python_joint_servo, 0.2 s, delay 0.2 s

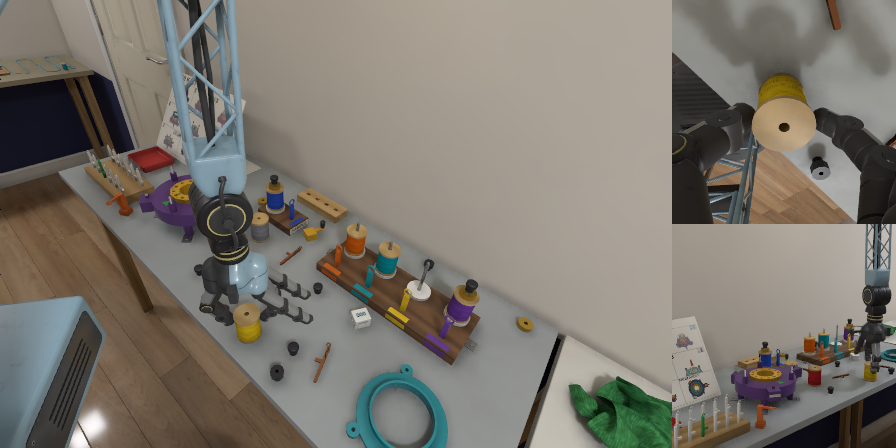R joints 46 38 0 144 29 -5 19, 313 -275 64, -1 -5 -100, -7 -100 5, 48, tips 0 -37 176, 30 121 160, 0 34 178, -30 121 160. Torso joints 578. Base. Camera -113 -321 645, 75 -22 -63, -22 -97 8
arm.servo_j([0.804, 0.668, 0.006, 2.520, 0.512, -0.087, 0.335])
arm.gripper.move(0.048)
arm.move_thumb(0.000, -0.037, 0.176)
arm.move_index(0.030, 0.121, 0.160)
arm.move_middle(0.000, 0.034, 0.178)
arm.move_ring(-0.030, 0.121, 0.160)
torso.move(0.578)
base.move(0.000, 0.000, 0.000)

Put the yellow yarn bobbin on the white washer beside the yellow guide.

arm.gripper.move(0.027)
arm.move_thumb(0.000, -0.025, 0.173)
arm.move_index(0.030, 0.115, 0.165)
arm.move_middle(0.000, 0.016, 0.173)
arm.move_ring(-0.030, 0.115, 0.165)
